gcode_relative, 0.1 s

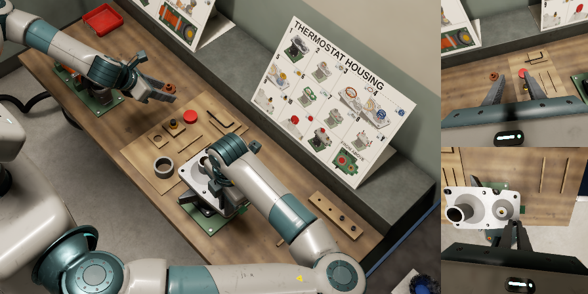R 451 -185 1031, -1 0 -100, -17 -99 0, 12. L 606 229 990, 62 -10 -78, -16 -99 1, 54. Base. Camera 32 -588 2234, 38 38 -84, 71 -70 0

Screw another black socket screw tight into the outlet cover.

T1 G91 G1 X0.1 Y0.6 Z-0.1 A0.0 B-0.1 C-11.9 S0.0
